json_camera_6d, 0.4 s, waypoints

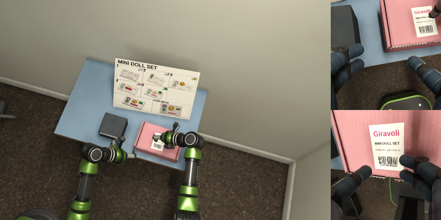R -18 158 1621, -35 22 91, 89 37 26, 37, tips 0 -28 145, 12 26 147, -12 26 147. L -180 172 1549, 25 -16 96, 86 49 -14, 59, tips 0 39 145, 12 -37 146, -12 -37 147. Base. Camera 2477, 6 -38 -92
{"right": {"position": [-0.018, 0.158, 1.621], "rotation": [0.284, -0.901, 0.327, 0.892, 0.373, 0.256], "gripper": 0.037, "thumb": [0.000, -0.028, 0.145], "index": [0.012, 0.026, 0.147], "middle": [-0.012, 0.026, 0.147]}, "left": {"position": [-0.180, 0.172, 1.549], "rotation": [0.441, -0.859, -0.259, 0.862, 0.486, -0.145], "gripper": 0.059, "thumb": [0.000, 0.039, 0.145], "index": [0.012, -0.037, 0.146], "middle": [-0.012, -0.037, 0.147]}, "base": [0.000, 0.000, 0.000]}

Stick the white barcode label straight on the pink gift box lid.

{"right": {"position": [0.053, 0.182, 1.583], "rotation": [0.175, -0.984, -0.027, 0.972, 0.169, 0.163], "gripper": 0.060, "thumb": [0.000, -0.039, 0.145], "index": [0.012, 0.037, 0.147], "middle": [-0.012, 0.038, 0.147]}, "left": {"position": [-0.180, 0.173, 1.548], "rotation": [0.441, -0.859, -0.259, 0.862, 0.486, -0.144], "gripper": 0.059, "thumb": [0.000, 0.039, 0.145], "index": [0.012, -0.038, 0.146], "middle": [-0.012, -0.038, 0.147]}, "base": [0.000, 0.000, 0.000]}
